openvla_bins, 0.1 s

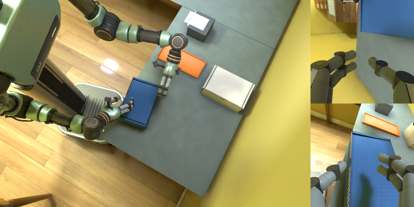R -143 -17 1123, 47 -50 73, 88 21 -42, 54, tips 0 -37 146, 12 35 147, -12 34 147. L 36 -46 1074, -27 90 34, 24 -28 93, 20, tips 0 19 145, 12 -19 147, -12 -17 147. Base. Camera 1198, -1 -28 -96

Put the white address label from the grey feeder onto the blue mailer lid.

128 128 128 128 128 128 112 128 128 128 128 128 128 128 128 128 128 128 128 128 128 128 41 128 128 128 128 128 128 128 128 128 128 128 128
